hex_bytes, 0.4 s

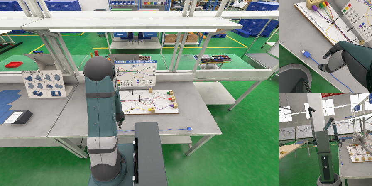R -150 786 400, 1 95 -30, -4 30 95, 13, tips 15 27 124, 15 67 126, 7 43 74. Base. Head -92 46. Camera 1710, 0 72 70, 100 0 0

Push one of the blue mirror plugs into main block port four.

800800800800800800DC2800800800800800800800800800ACF800807800800
